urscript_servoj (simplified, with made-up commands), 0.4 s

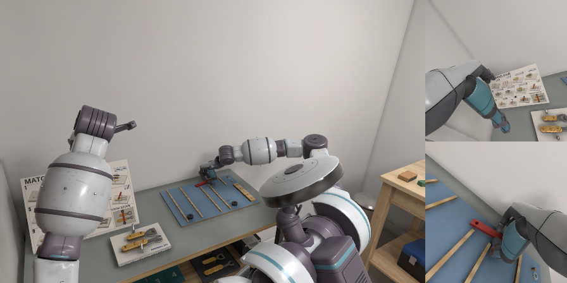R joints 145 56 -114 103 64 -56 62, 848 -299 8, 3 0 -100, 100 -8 3, 5, tips 24 39 133, 26 76 135, 9 54 93. L joints 145 68 -55 106 82 -96 38, 658 397 449, 24 -8 -97, -97 -4 -24, 119, tips 22 14 152, 30 -130 154, 6 -130 154. Torso joints 273. Base. Camera -163 690 884, 64 -65 -40, -70 -71 3
right: servoj([2.5352, 0.9719, -1.9958, 1.7908, 1.1236, -0.9798, 1.0790])
right: rq_move(244)
right: set_thumb([0.024, 0.039, 0.133])
right: set_index([0.026, 0.076, 0.135])
right: set_middle([0.009, 0.054, 0.093])
left: servoj([2.5255, 1.1901, -0.9575, 1.8499, 1.4308, -1.6721, 0.6674])
left: rq_move(0)
left: set_thumb([0.022, 0.014, 0.152])
left: set_index([0.030, -0.130, 0.154])
left: set_middle([0.006, -0.130, 0.154])
set_torso([0.273])
set_base([0.000, 0.000, 0.0000])

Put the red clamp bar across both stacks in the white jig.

right: servoj([2.5325, 0.9706, -1.9976, 1.7900, 1.1201, -0.9785, 1.0811])
right: rq_move(255)
right: set_thumb([0.025, 0.049, 0.128])
right: set_index([0.028, 0.065, 0.130])
right: set_middle([0.009, 0.054, 0.089])
left: servoj([2.5255, 1.1893, -0.9578, 1.8491, 1.4303, -1.6721, 0.6672])
set_base([0.000, 0.000, 0.0001])
